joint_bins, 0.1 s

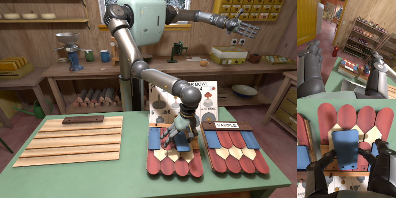R joints 42 6 -1 54 30 -98 97, 672 -336 134, -1 -3 -100, -64 -77 3, 52, tips 0 -36 145, 23 78 145, 0 34 146, -23 87 141. L joints 51 86 -54 124 -2 -5 -166, 626 265 542, 84 -54 -7, -50 -81 30, 126, tips 0 76 145, 23 -74 147, 0 -74 147, -23 -74 147. Torso joints 897. Base. Camera 902 -771 654, -60 59 -54, 70 72 0

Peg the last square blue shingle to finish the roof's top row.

140 123 131 106 125 139 141 74 128 128 128 128 128 128 128 128 128 128 128 128 128 128 128 128 127 128 129 255 128 128 128 128 128 128 128 128 128 128 128 128 127 128 128 128
